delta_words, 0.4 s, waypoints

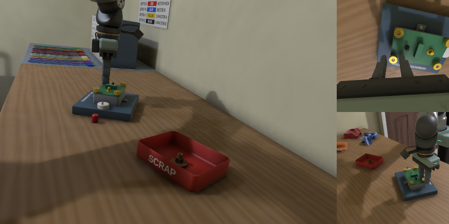R -167 185 786, 0 100 0, 26 0 -97, 27. Camera 256, 5 32 95, 99 -14 0

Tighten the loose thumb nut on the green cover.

R right 0 tipaway 0 close 27
